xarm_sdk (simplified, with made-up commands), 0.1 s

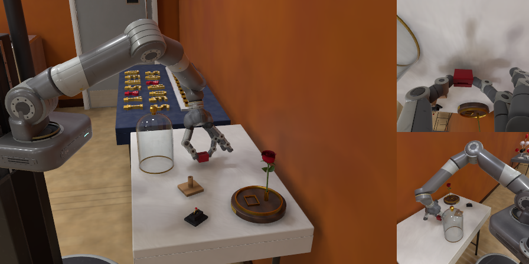R 519 326 54, 20 -32 -93, 85 53 0, 37, tips 0 -31 176, 30 108 169, 0 29 178, -30 107 170. Camera 754 -898 725, -18 89 -42, 98 20 0
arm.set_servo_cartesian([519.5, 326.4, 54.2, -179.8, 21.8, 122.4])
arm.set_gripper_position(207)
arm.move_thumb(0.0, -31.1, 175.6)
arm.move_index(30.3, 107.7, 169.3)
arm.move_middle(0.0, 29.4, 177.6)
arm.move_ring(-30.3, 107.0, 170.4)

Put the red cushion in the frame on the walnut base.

arm.set_servo_cartesian([519.5, 326.6, 61.0, -179.7, 21.9, 122.4])
arm.set_gripper_position(126)
arm.move_thumb(0.0, -23.2, 173.5)
arm.move_index(30.3, 99.7, 174.3)
arm.move_middle(0.0, 17.6, 174.6)
arm.move_ring(-30.3, 101.0, 173.4)
